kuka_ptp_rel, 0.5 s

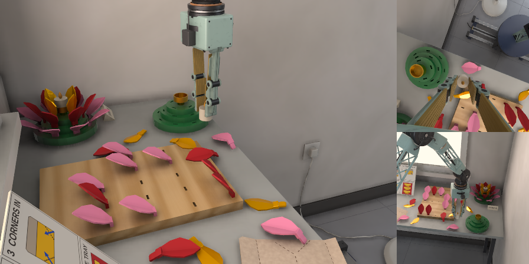R joints 3 35 109 1 37 124, 751 -30 113, -1 1 -100, -79 61 1, 35. Torso joints 28. Base. Camera 465 843 506, 29 -84 -46, -94 -33 0

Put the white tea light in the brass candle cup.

PTP_REL {A1 4.72, A2 3.55, A3 -13.23, A4 -0.04, A5 9.75, A6 -24.97}
GRIP(34.0)
